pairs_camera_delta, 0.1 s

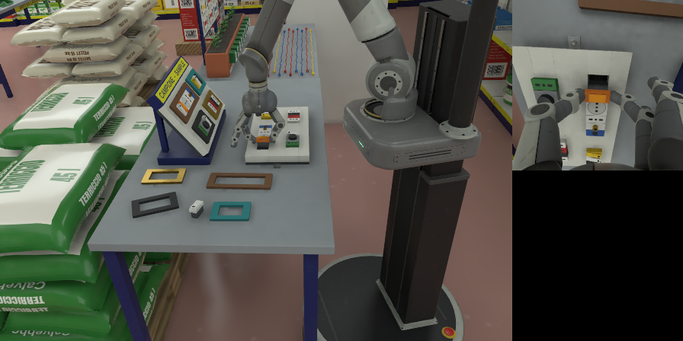R 22 -113 1465, 8 83 54, -99 2 12, 39, tips 0 -33 175, 30 94 176, 0 30 178, -30 95 177. Base. Camera 773, -7 -83 -55

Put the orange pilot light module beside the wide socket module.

position x=-1 y=+1 z=+0 rotation rx=+0.4 ry=+0.2 rz=-0.3 grip=+3 thumb thumb_x=+0 thumb_y=-2 thumb_z=+0 index index_x=+0 index_y=+0 index_z=+0 middle middle_x=+0 middle_y=+2 middle_z=+0 ring ring_x=+0 ring_y=+0 ring_z=+0 | base forward=+0 left=+0 turn_left=+0.0
